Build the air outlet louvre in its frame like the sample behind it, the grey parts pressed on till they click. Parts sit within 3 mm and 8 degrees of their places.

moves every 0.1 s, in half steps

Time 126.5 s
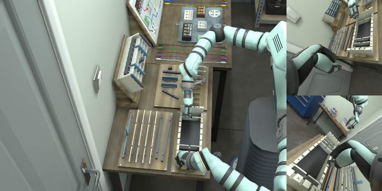C550 R534852520497598480487479403014t513526605i518553605m503552606e578812612 L524833438500600500567500426017t513476605i518446605m504445605e599801380

R517500606
R517500606
R517500606
R517500606
R517498606502500501500
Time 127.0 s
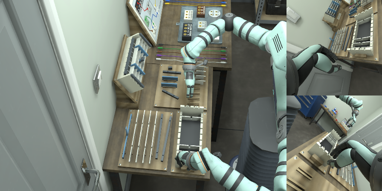C550 R538852549497598480487480403014t513526605i518553605m503552606e595811629 L524833438500600500567500426017t513476605i518446605m504445605e599801380

R517498606
R517500606e555486533
R516502605501500498500e551482528
R516504605
R515522593
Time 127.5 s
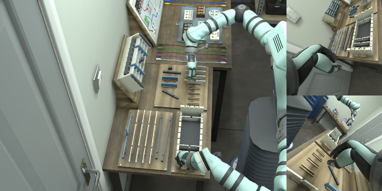C550 R543853578497598480486480403014t513526605i518553605m503552606e611807638 L524833438500600500567500426017t513476605i518446605m504445605e598802380

R511554571
R508572545
R506564519
R503542504
R502518501
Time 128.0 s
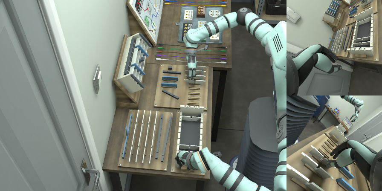C550 R544868588497598480487480403014t513526605i518553605m503552606e614814639 L524833438500600500567500426017t513476605i518446605m504445605e598801380

R503502499
hold
hold
hold
hold
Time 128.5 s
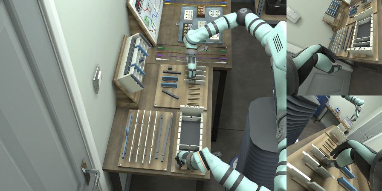C550 R544869588497598481486480403014t513526605i518553605m503552606e614814639 L524833438500600500567500426017t513476605i518446605m504445605e598801380

hold
hold
hold
hold
hold
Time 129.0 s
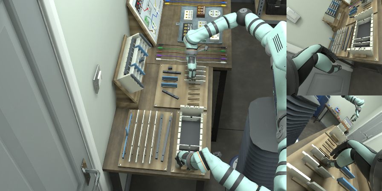C550 R544869588497598481486480403014t513526605i518553605m503552606e614814639 L524833438500600500567500426017t513476605i518446605m504445605e598801380

hold
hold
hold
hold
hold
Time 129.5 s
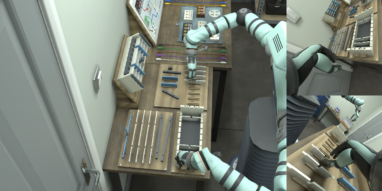C550 R544869588497598481486480403014t513526605i518553605m503552606e614814639 L524833438500600500567500426017t513476605i518446605m504445605e598801380

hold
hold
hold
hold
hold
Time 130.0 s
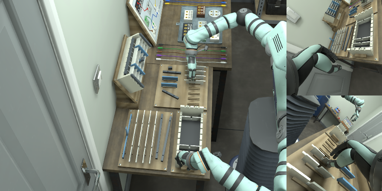C550 R544869588497598481486480403014t513526605i518553605m503552606e614814639 L524833438500600500567500426017t513476605i518446605m504445605e598801380

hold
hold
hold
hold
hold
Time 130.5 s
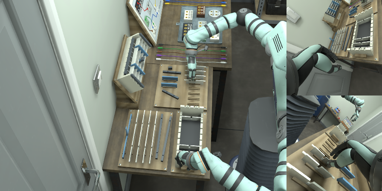C550 R544869588497598481486480403014t513526605i518553605m503552606e614814639 L524833438500600500567500426017t513476605i518446605m504445605e598801380

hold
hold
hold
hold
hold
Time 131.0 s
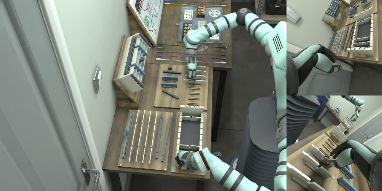C550 R544869588497598481486480403014t513526605i518553605m503552606e614814639 L524833438500600500567500426017t513476605i518446605m504445605e598801380

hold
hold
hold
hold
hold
